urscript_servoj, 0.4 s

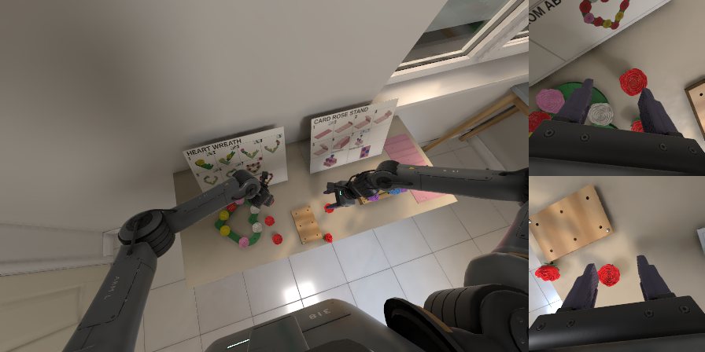R joints 74 74 -123 111 -32 -6 -140, 318 -345 108, 7 29 -95, 97 -24 0, 57. L joints 55 5 -94 76 -60 -36 -71, 413 -69 77, 16 -13 -98, -64 -77 0, 66. Torso joints 585. Base. Camera 214 -16 893, 35 -10 -93, -28 -96 0
servoj([1.2949, 1.2990, -2.1545, 1.9326, -0.5627, -0.1108, -2.4361]) # right
rq_move(102) # right
servoj([0.9615, 0.0915, -1.6375, 1.3182, -1.0504, -0.6345, -1.2312]) # left
rq_move(76) # left
set_torso([0.585])
set_base([0.000, 0.000, 0.0000])

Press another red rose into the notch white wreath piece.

servoj([1.2947, 1.2995, -2.1546, 1.9324, -0.5620, -0.1097, -2.4368]) # right
servoj([0.9609, -0.0192, -1.6293, 1.1961, -1.0844, -0.6143, -1.2233]) # left
set_base([0.000, 0.000, -0.0001])
